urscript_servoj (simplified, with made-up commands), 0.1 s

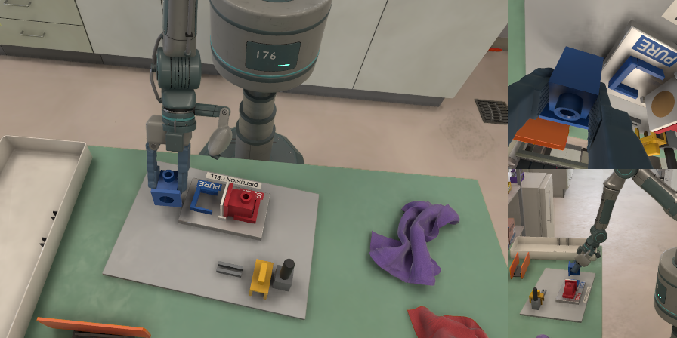R joints 29 49 118 -37 -17 16, 555 -237 84, 48 -6 -87, 12 99 -1, 41. Torso joints 313. Camera 970 -149 760, -56 9 -83, 6 100 7
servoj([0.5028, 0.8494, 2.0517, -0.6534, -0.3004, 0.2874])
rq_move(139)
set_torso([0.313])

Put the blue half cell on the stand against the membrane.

servoj([0.5362, 0.8433, 2.0402, -1.0030, -0.3353, 0.4345])
rq_move(170)
